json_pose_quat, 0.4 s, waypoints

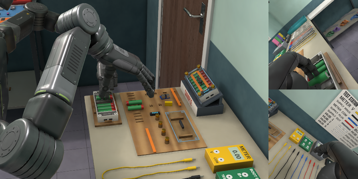R 434 -228 358, 0 0 -100, 100 0 0, 96, tips 15 -12 123, 21 106 124, 4 106 125, -13 107 122, -28 104 102. L 427 244 52, -1 -26 -97, 1 97 -26, 14, tips 15 -32 124, 24 -61 125, 6 -62 125, -10 -41 60, -21 -40 55. Base. Camera 300 -1028 856, 16 84 -52, 98 -19 0
{"right": {"position": [0.434, -0.228, 0.358], "rotation": [0.000, 0.707, 0.707, 0.000], "gripper": 0.096, "thumb": [0.015, -0.012, 0.123], "index": [0.021, 0.106, 0.124], "middle": [0.004, 0.106, 0.125], "ring": [-0.013, 0.107, 0.122], "little": [-0.028, 0.104, 0.102]}, "left": {"position": [0.427, 0.244, 0.052], "rotation": [0.003, -0.003, -0.991, 0.132], "gripper": 0.014, "thumb": [0.015, -0.032, 0.124], "index": [0.024, -0.061, 0.125], "middle": [0.006, -0.062, 0.125], "ring": [-0.010, -0.041, 0.060], "little": [-0.021, -0.040, 0.055]}, "base": [0.000, 0.000, 0.000]}

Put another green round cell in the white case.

{"right": {"rotation": [0.000, 0.707, 0.707, -0.001]}, "left": {"position": [0.426, 0.243, 0.047], "rotation": [0.005, 0.002, -0.989, 0.146], "gripper": 0.000, "thumb": [0.016, -0.039, 0.122], "index": [0.023, -0.058, 0.124], "middle": [0.006, -0.059, 0.124], "little": [-0.021, -0.041, 0.054]}}
